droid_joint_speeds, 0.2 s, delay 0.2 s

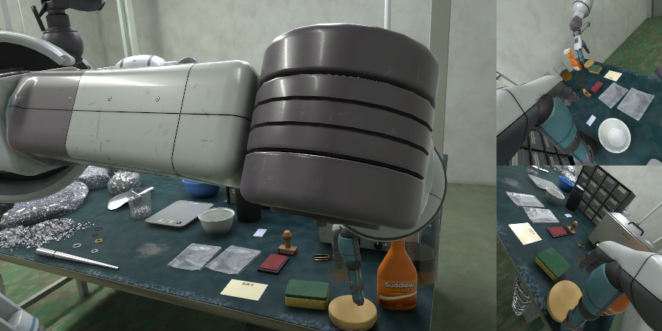R joints 123 59 -120 114 101 -31 -30, 619 -179 828, 0 0 -100, 31 95 0, 114, tips 22 -9 153, 30 125 155, 6 126 154. L joints 113 97 -84 122 117 -63 -45, 496 420 1019, -1 0 -100, -43 91 0, 119, tips 21 14 152, 30 -128 154, 6 -130 154. Torso joints 428. Camera 209 -842 1293, 29 92 -27, 95 -32 -7

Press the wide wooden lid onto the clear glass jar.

[-0.08, -0.07, -0.08, -0.10, 0.02, 0.15, -0.09, 0.12, 0.000, 0.013, 0.002, -0.003, -0.012, -0.001, 0.000, -0.007, 0.000, 0.01, 0.00, 0.02, 0.00, 0.01, -0.02, 0.01, 0.00, 0.000, 0.000, 0.000, 0.000, 0.000, 0.000, 0.000, 0.000, 0.000, -0.008]
